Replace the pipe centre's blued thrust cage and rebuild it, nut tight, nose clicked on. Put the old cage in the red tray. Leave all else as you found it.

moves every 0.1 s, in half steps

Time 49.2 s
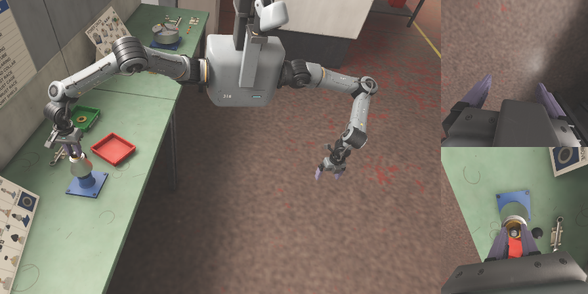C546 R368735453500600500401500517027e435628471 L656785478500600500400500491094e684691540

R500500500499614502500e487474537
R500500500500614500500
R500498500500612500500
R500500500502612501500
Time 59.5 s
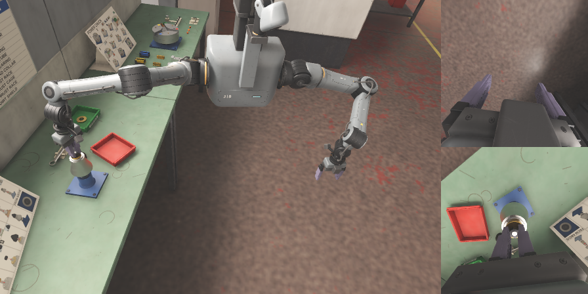C546 R368734452500600500465500406018e440643458 L656785478500600500400500491094e684691540

R497498501500386500500e499496502
R497498501500394500510e500500500
R497498501500434500509
hold
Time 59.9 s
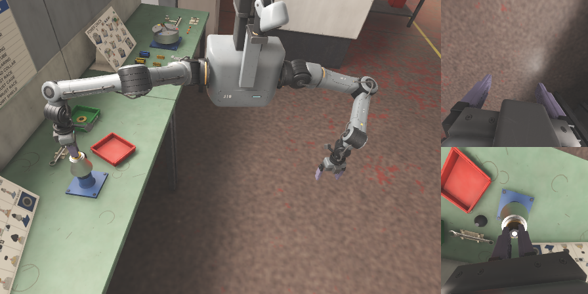C546 R368734453500600500535500406018e439644458 L656785478500600500400500491094e684691540

hold
hold
R501500498500500500500
R503502499500508500500
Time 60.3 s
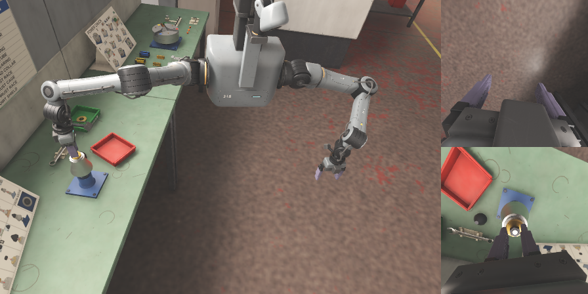C546 R368734453500600500536500407027e439644458 L656785478500600500400500491094e684691540

R502502501500548500500
R500500500500592500500e498470518
R498498499500612500500
R500500500500614500500
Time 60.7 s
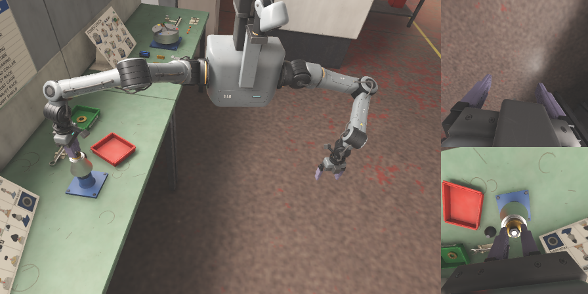C546 R368734452500600500479500402027e439639461 L656785478500600500400500491094e684691540

R500500500500614500500e494468523
R500500500500614500500
R500500500500614500500e492466529
R500500500502614501500
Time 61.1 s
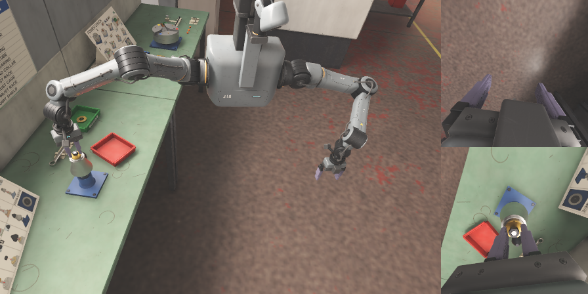C546 R368734452500600500417500444027e437632467 L656785478500600500400500491094e684691540

R500500500502614501500
R502500501500614500500
R500498500500614500500e487472537
R500498500500614500500
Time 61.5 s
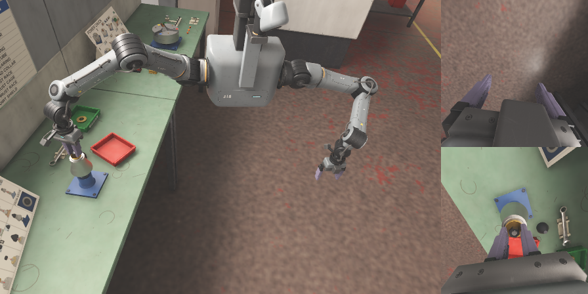C546 R368734453500600500407500538027e434626474 L656785478500600500400500491094e684691540

R500500500500614500500
R500500500502612501500
R500500500502612501500e482482536
R500500500500614500500
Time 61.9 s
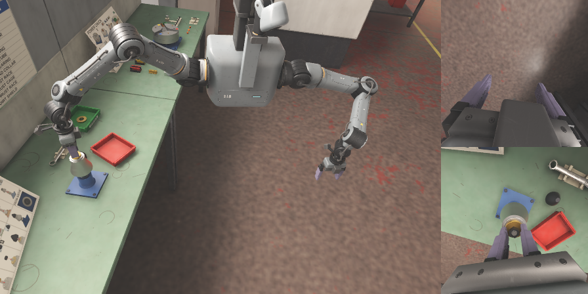C546 R368734453500600500469500595027e430622482 L656785478500600500400500491094e684691540

R500500500499614502500
R500500500502614501500
R501500498500614500500e490498518
R500500500500614500500e495500507
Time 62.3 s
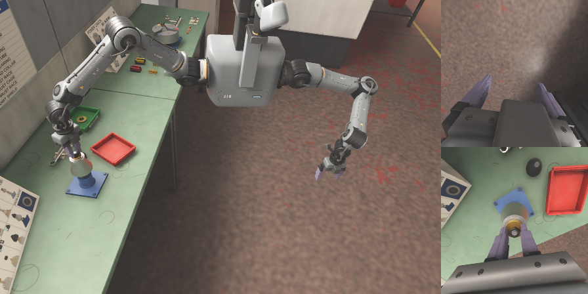C546 R368734452500600500553500585027e427620488 L656785478500600500400500491094e684691540

R500500500500614500500e500500500
R498500499500614500500e501500498
R500500500500614500500e501500498
R500500500500606500473e501500498
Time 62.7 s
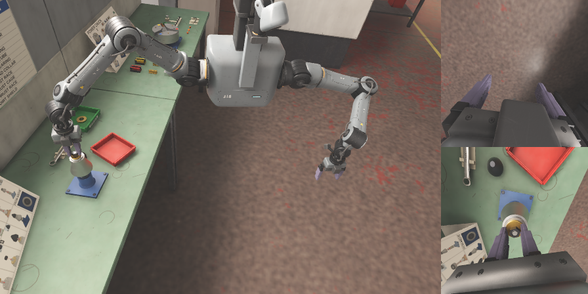C546 R368734453500600500599500514027e427620488 L656785478500600500400500491094e684691540

R500500500500566500500
hold
hold
hold
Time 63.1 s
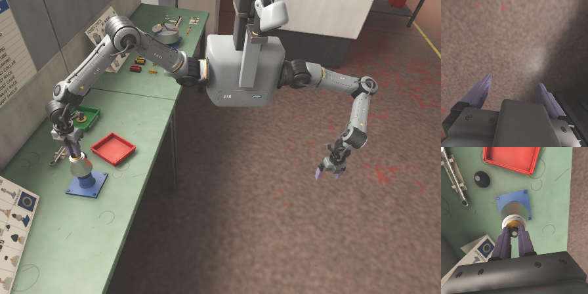C546 R368734453500600500599500485019e427620488 L656785478500600500400500491094e684691540

hold
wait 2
R500500500500452500500
R500500500500404500500
R500500500500388500500
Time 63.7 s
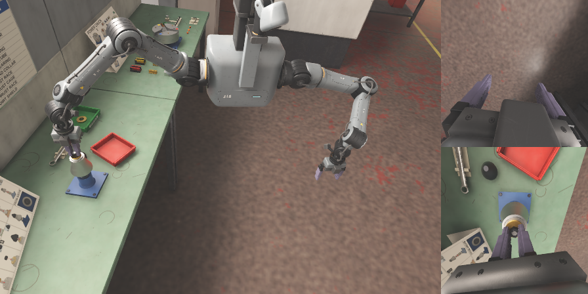C546 R368734453500600500598500520018e429621485 L656785478500600500400500491094e684691540

R500500500500386500500
R500500500500386500500
R500500500500386500500
R500500500500386500500
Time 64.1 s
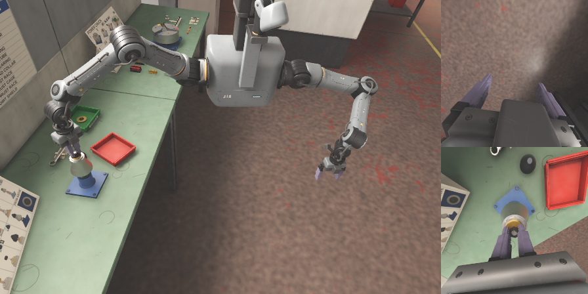C546 R368734453500600500547500588018e433624477 L656785478500600500400500491094e684691540

R500500500500386500500
R500500500500386500500
R500500500500386500500
R500500500500386500500
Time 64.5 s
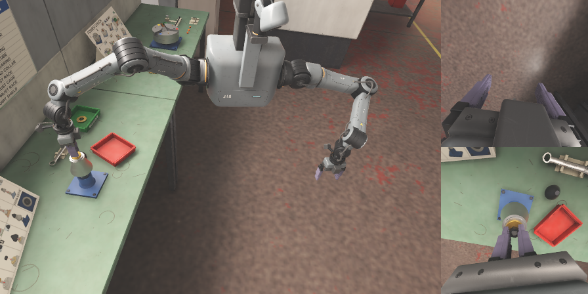C546 R368734452500600500463500593018e436629469 L656785478500600500400500491094e684691540

R500500500499386502500
R500500500500386500500
R500500500500386500500
R499500502500386500500
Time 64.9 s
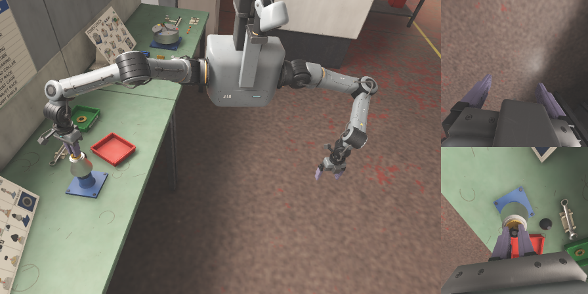C546 R368734452500600500405500531018e439637462 L656785478500600500400500491094e684691540

R499500502500386500500e504528481
R500500500500388500500
R500500500500386500500e502524487
R500500500500386500500e502512494
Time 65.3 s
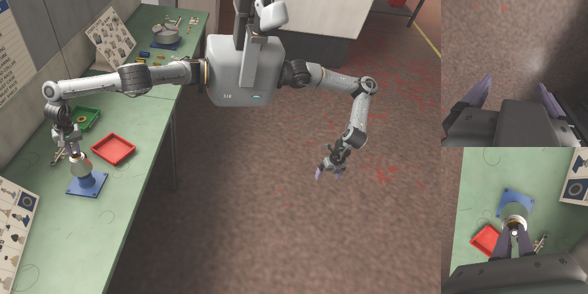C546 R368734452500600500415500447018e440643458 L656785478500600500400500491094e684691540

R500500500500386500500e499500502
R500500500500386500500e496498502
R500500500500386500500e498502499
R500500500500386500500e500500500
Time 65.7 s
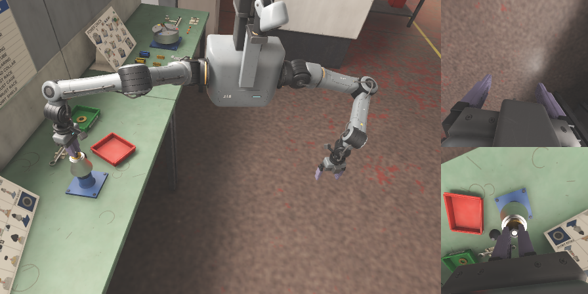C546 R368734452500600500486500401018e440643458 L656785478500600500400500491094e684691540

R500500500500394500510
R500500500500434500509e499506497
hold
R500500500500496500500
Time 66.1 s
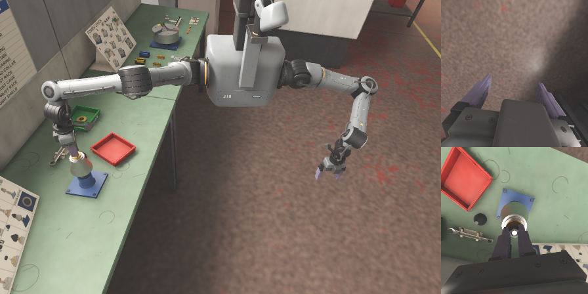C546 R368734452500600500536500407018e440644458 L656785478500600500400500491094e684691540

hold
hold
R500500500500510500500
R499500502500550500500
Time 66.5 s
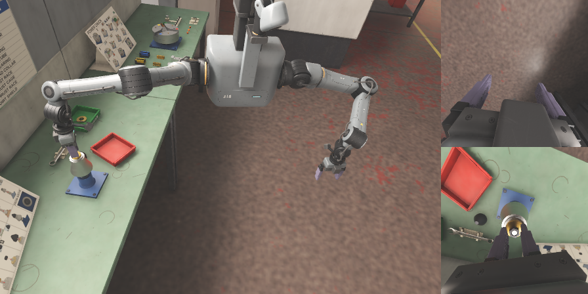C546 R368734452500600500534500406027e440644458 L656785478500600500400500491094e684691540

R499500502500594500500
R498500499500614500500
R500500500500618500500e493464524
R500500500500618500500
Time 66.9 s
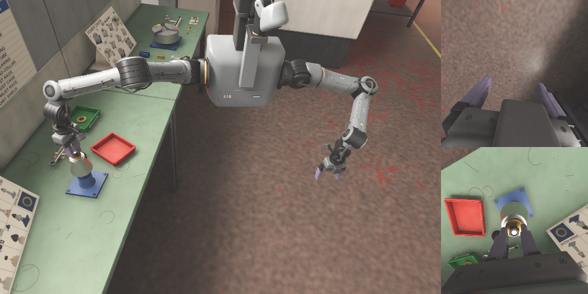C546 R368734453500600500456500410027e439637462 L656785478500600500400500491094e684691540

R500498500500618500500
R500500500500616500500
R500500500500616500500e491466530
R500500500502618501500
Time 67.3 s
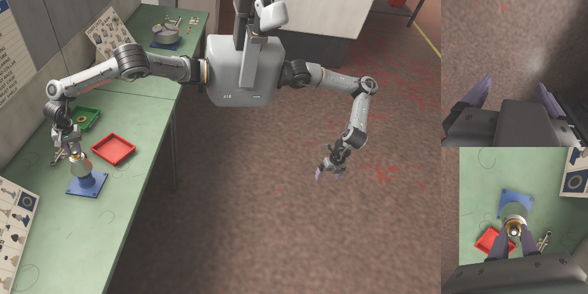C546 R368734453500600500403500478027e436630468 L656785478500600500400500491094e684691540

R500500500502618501500
R500500500500616500500
R500500500499616502500e486474539
R500500500501618503500
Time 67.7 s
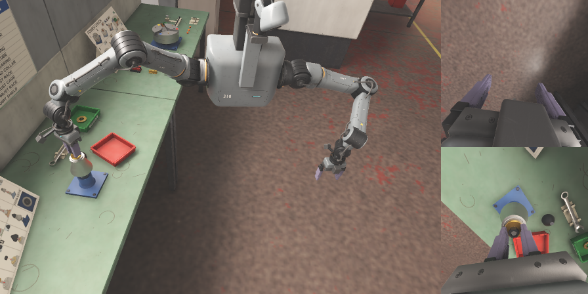C546 R368734453500600500422500563027e434625475 L656785478500600500400500491094e684691540

R503498499500610500473
R501498498500566500500
R500500500500522500500
hold
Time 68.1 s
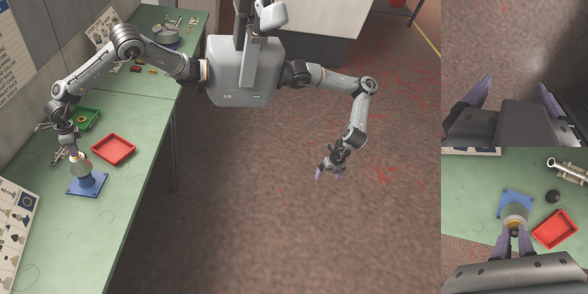C546 R368734452500600500464500593019e432622480 L656785478500600500400500491094e684691540

hold
hold
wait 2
R500500500500454500500
R500500500500406500500
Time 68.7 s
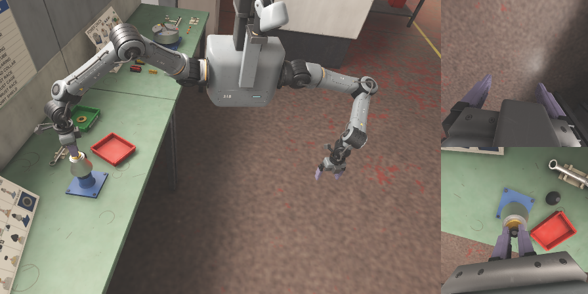C546 R368734452500600500451500587018e432623479 L656785478500600500400500491094e684691540

R500500500500392500500
R500500500500392500500e513518470
R500500500500390500500
R500500500500390500500
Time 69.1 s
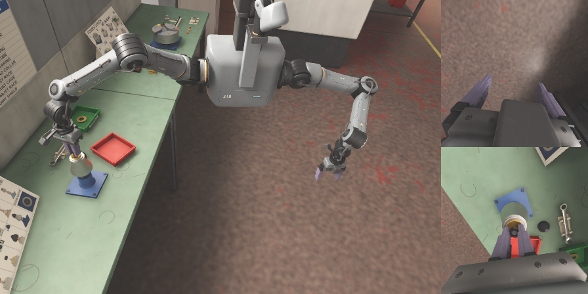C546 R368734452500600500403500522018e436627471 L656785478500600500400500491094e684691540

R500500500500390500500
R500500500500390500500e508526474
R499500502500392500500
R500500500500392500500
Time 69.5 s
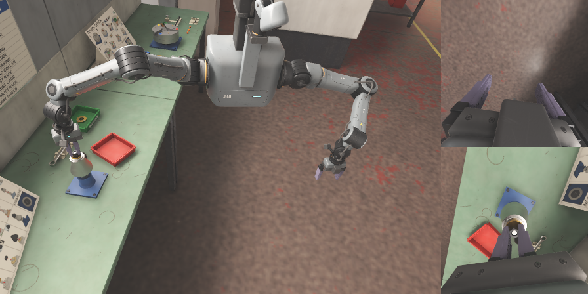C546 R368733452500600500418500443018e438633465 L656785478500600500400500491094e684691540

R500500500500390500500
R500500500500398500500e506526480
R500500500500438500500
R500500500500478500500
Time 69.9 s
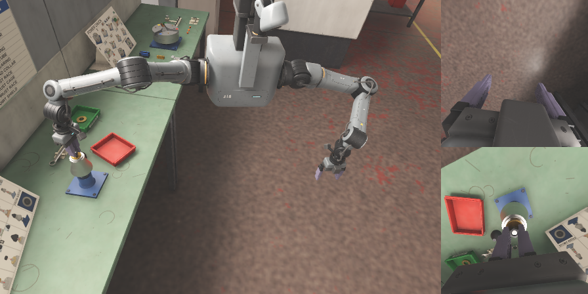C546 R368733452500600500471500404018e439639461 L656785478500600500400500491094e684691540

hold
hold
R499500502500466500500
R499500502500432500500
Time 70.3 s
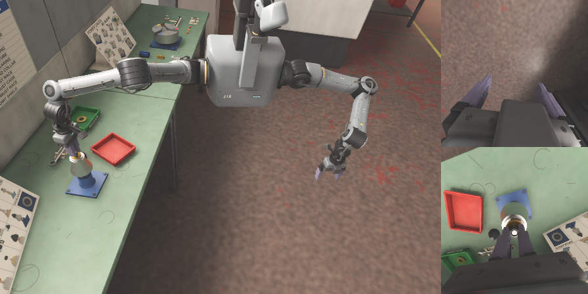C546 R368733452500600500485500401018e439640460 L656785478500600500400500491094e684691540

R499500502500420500500
R499500502500424500500e502510494
R500498500500452500500
R500496500e500486507
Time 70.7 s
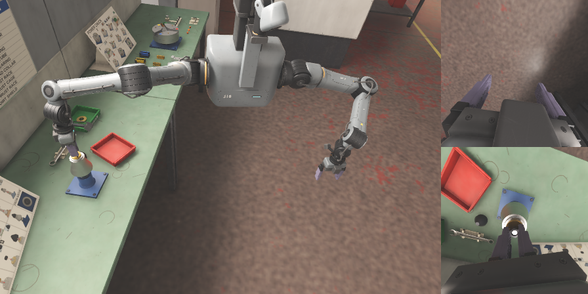C546 R368733453500600500533500406018e439643458 L656785478500600500400500491094e684691540

hold
hold
hold
R499484502
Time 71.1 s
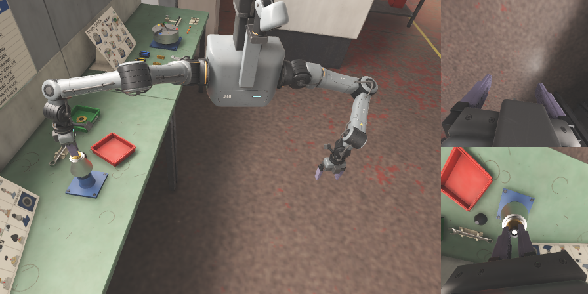C546 R368733453500600500536500407018e439641459 L656785478500600500400500491094e684691540

R502468501
R521464505500506500500
R545474512500512500500
R574490519500520500500
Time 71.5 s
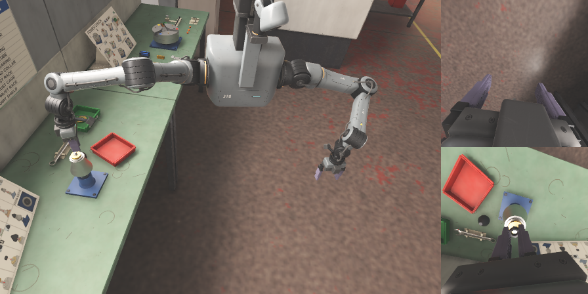C546 R373726454500600500532500405018e445637458 L656785478500600500400500491094e684691540

R593506523500526500500e583482477
R594520526501528498500e582490479
R586530523501528498500e570500483
R570546519501528498500
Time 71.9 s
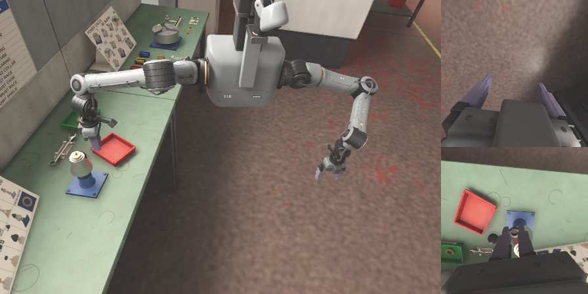C546 R393730459500600499511499401018e463635454 L656785478500600500400500491094e684692540

R558560515501528498500
R541578511502530501500
R527590506500528500500
R520598506500528500500e484546481
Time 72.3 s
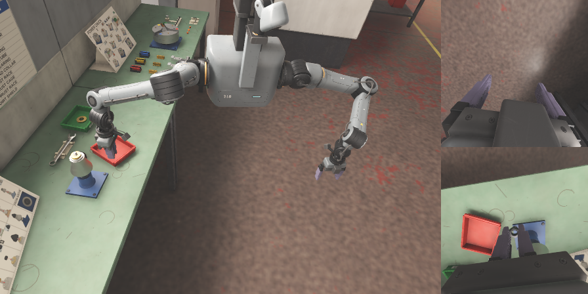C546 R402747461500600500489500401018e467643449 L656785478500600500400500491094e684691540

R515602506500528500500
R517604504499528502500
R515602503499528502500
R512586503500524500500
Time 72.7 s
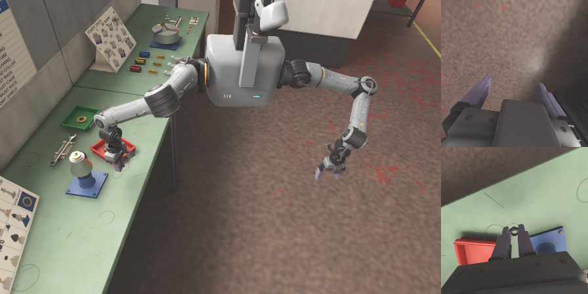C546 R406770462500600500468500405018e462655445 L656785478500600500400500491094e684691540

R509564504500518500500e483536496
R504534501
hold
R501500498500500500500
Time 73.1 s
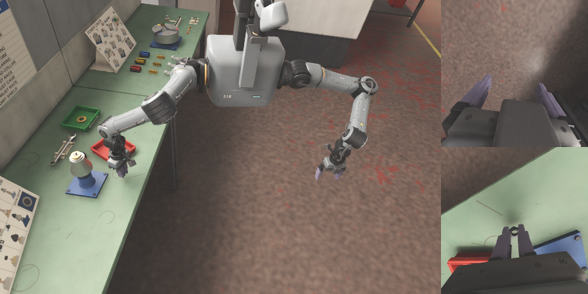C546 R407779463500600500460500408018e460661445 L656785478500600500400500491094e684691540

hold
hold
R500508500
R500518500
R499522502
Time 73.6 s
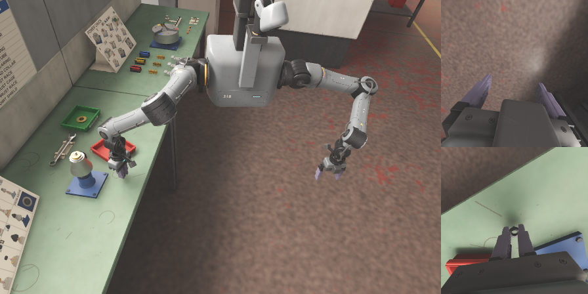C546 R407781463500600500460500408018e460662444 L656785478500600500400500491094e684691540

R499520502
R500520500
R500520500500500500516
R500514500
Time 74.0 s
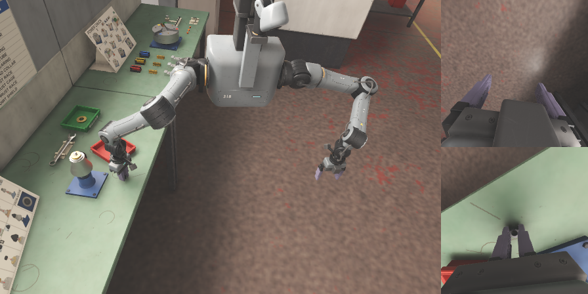C546 R407785463500600500460500408018e459666444 L656785478500600500400500491094e684691540

hold
hold
hold
hold
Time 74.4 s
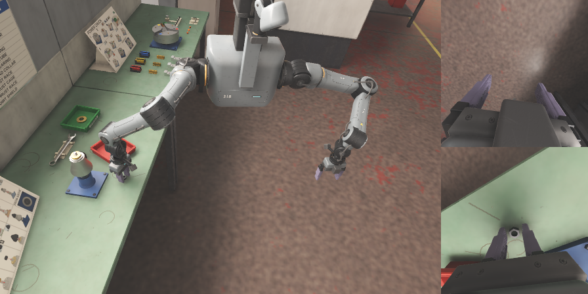C546 R407786463500600500460500408034e459666444 L656785478500600500400500491094e684691540

hold
hold
R500466500
R500432500500502500540
R497410498500510500540e517426511
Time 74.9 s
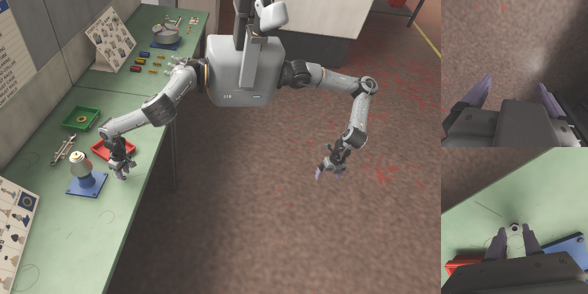C546 R407779463500600500460500408034e461661445 L656785478500600500400500491094e684691540

R494398498500522500540
R488392497500542500540
R483392496500556500527
R482392495500562500500
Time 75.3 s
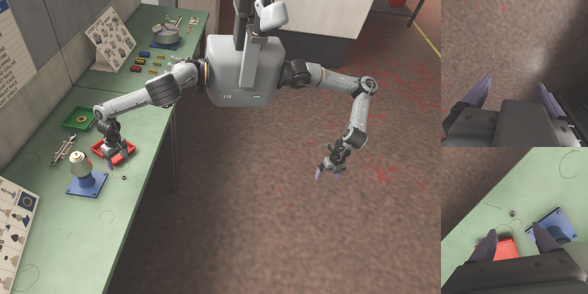C546 R405755462500600500435500424078e465642449 L656785478500600500400500491094e684691540

R480394494501564498500e509420540
R473404494501564498500e499426543
R462416491500564500500
R447432485500564500500
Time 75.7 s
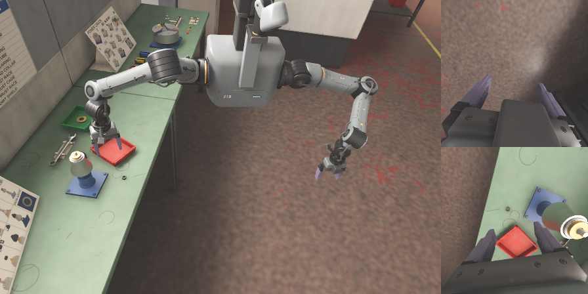C546 R399734461500600500407500463078e465627458 L656785478500600500400500491094e684691540

R433450481500564500500
R417470477500564500500
R406486474500562500500e413498535
R405502476500562500500e410508535
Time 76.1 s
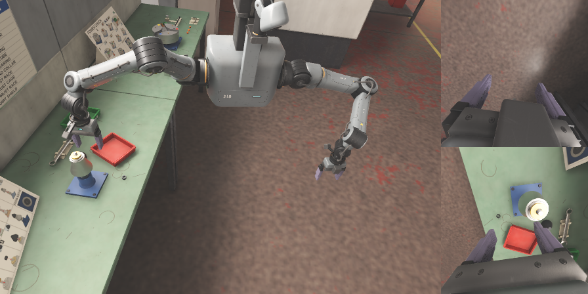C546 R381726456500600500401500511078e450623466 L656785478500600500400500491094e684691540

R415516476500556500500e416518530
R445534484500534500500
R476546493
R494534498
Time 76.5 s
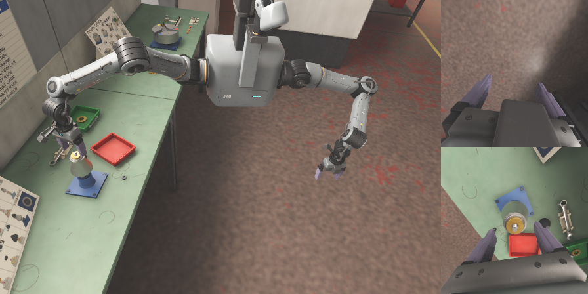C546 R368732453501600500407501538078e436629469 L656785478500600500400500491094e684691540

hold
hold
hold
R498520499
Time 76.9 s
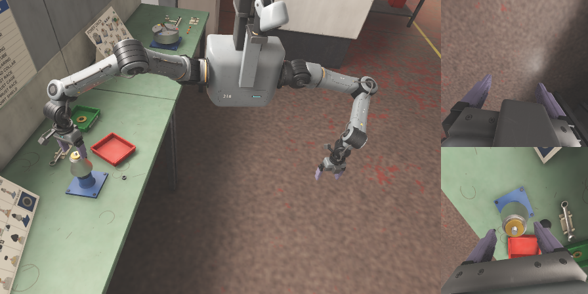C546 R368734453501600500407501537078e436629469 L656785478500600500400500491094e684691540

R498538499
R500538500
R500530500
R500524500
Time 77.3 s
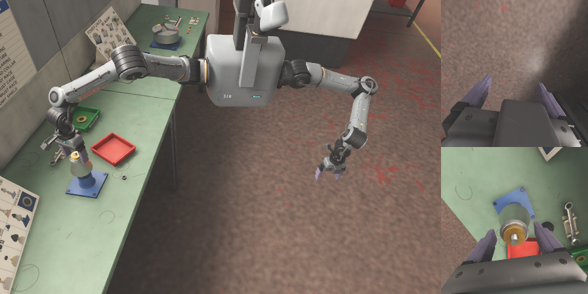C546 R368741452501600500407501537078e434634467 L656785478500600500400500491094e684691540

R500518500
R501510498
hold
R500500500
